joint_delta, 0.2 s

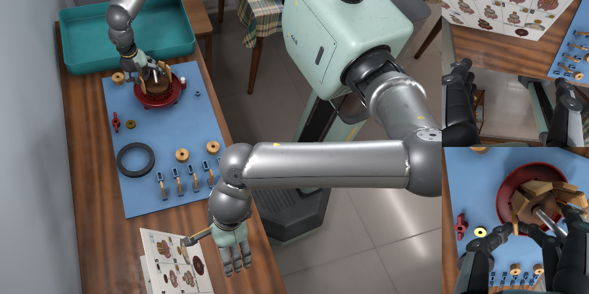R joints 103 42 -128 85 -68 16 -58, 541 -346 139, -13 -2 -99, -98 -17 13, 3, tips 0 -11 145, 23 78 145, 0 9 146, -23 77 145. L joints -40 136 36 100 -70 31 -135, 532 358 347, 0 0 -100, 0 -100 0, 126, tips 0 76 145, 23 -74 147, 0 -74 147, -23 -74 147. Torso joints 805. Base. Camera 664 555 1183, -23 -44 -87, -91 40 4

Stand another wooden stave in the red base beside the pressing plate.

R499499500499500500500497t500502499i500501500m500497498r500500500 L500500500499500500500500 B500500500
